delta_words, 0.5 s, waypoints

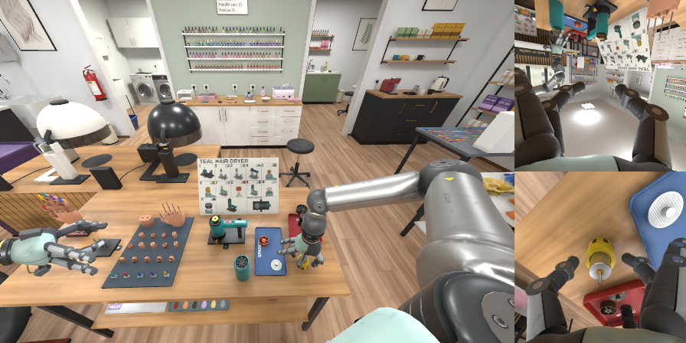R 187 693 345, 1 100 -1, -89 1 46, 63, tips 0 -41 145, 23 97 134, 0 39 146, -23 102 129. L -455 441 291, 78 34 52, -56 0 83, 44, tips 0 31 145, 23 -101 131, 0 -30 147, -23 -101 131. Base. Head -24 36. Camera 734, 0 59 80, 100 0 0

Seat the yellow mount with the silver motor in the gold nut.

R left 1 down 3 tipaway 0 close 7t500505500i500505495m500495500r500500500 L right 0 tipaway 0 open 1t500500500i500498498m500500500r500498498 B500500500 E501500
